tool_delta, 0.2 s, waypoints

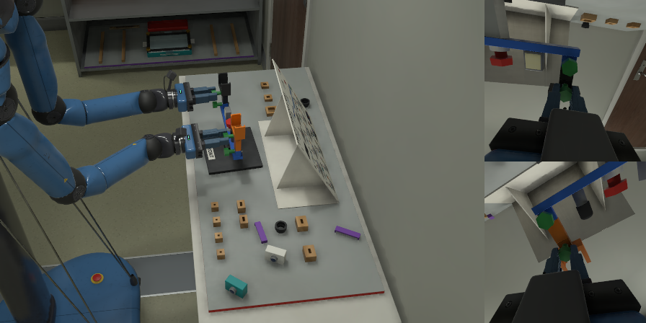R -51 1159 1305, 98 0 22, -21 -29 93, 20. L -93 1177 1542, 98 0 20, -20 -6 98, 20. Base. Camera 1348, 0 70 72, 100 0 0

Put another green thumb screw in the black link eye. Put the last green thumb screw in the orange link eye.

R500500501500500554489 L500501501500500555489 B500500500
